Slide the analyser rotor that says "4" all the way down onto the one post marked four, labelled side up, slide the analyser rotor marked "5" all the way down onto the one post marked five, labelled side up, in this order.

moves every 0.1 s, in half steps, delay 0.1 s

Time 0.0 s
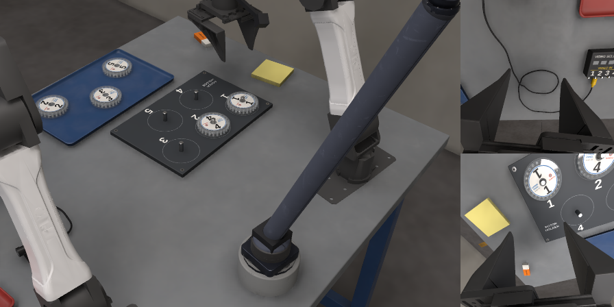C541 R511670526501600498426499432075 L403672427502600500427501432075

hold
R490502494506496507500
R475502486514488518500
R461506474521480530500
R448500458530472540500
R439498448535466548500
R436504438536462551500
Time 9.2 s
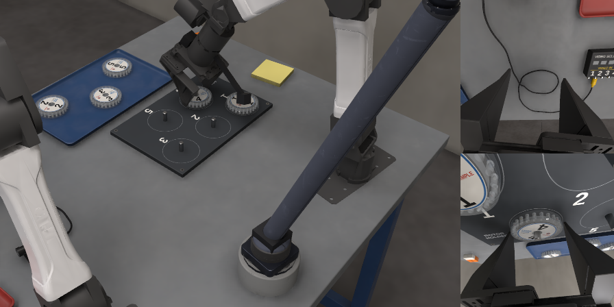C541 R488693519458587527448501415075 L403672427502600500427501432075

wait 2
R507482498501500498500
R510464497
R503436499502498501500
R485412505502496505500
R444412523505494510500
R409432539
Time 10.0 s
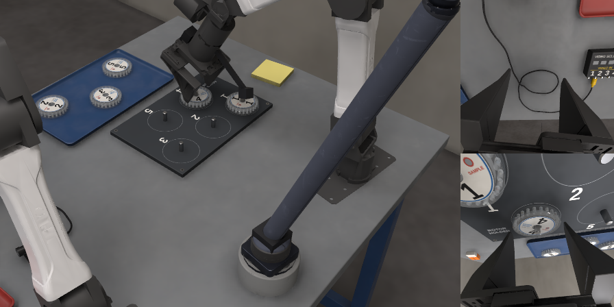C541 R487686519457587526448501414075 L403672427502600500427501432075

R387464552502492505500
R378502557498492499500
R386528554496492494500
R394534551496494494500
R393528554497494497500
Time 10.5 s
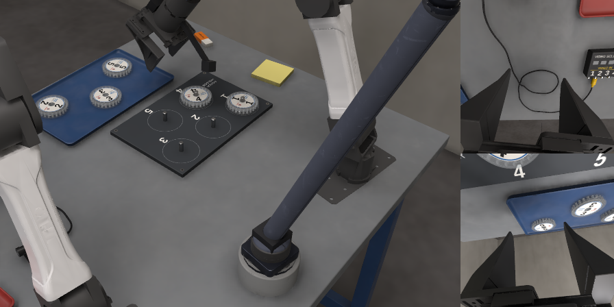C541 R464680533452583529450501413075 L403672427502600500427501432075

R385524558500494500500
R380524560502494505500
R388534555503494508500
R422556534
R461576512
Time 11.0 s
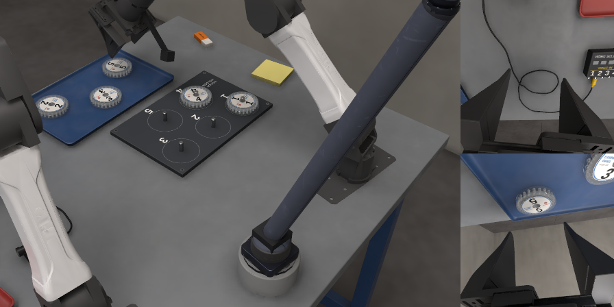C541 R442681546445577532451501413075 L403672427502600500427501432075

R490580494495496491500
R498566488495496491500
R495546490
hold
hold
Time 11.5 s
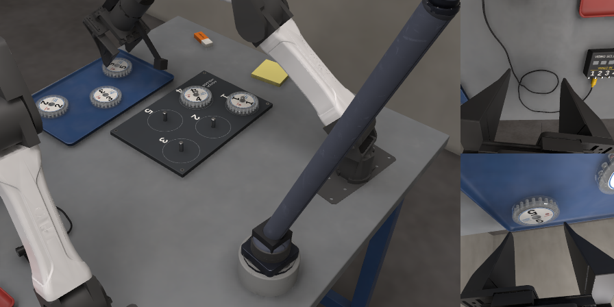C541 R441688547447579531451501413075 L403672427502600500427501432075

R495534491
hold
R495534491
R491538496498496499500
R485542500499496502500
R487552499
R495564496
R504572489495496496500
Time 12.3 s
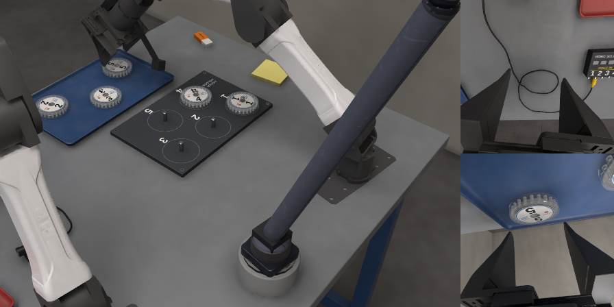C541 R439689548445577531451501413075 L403672427502600500427501432075

R510570487494496493500
R506552490
hold
hold
hold
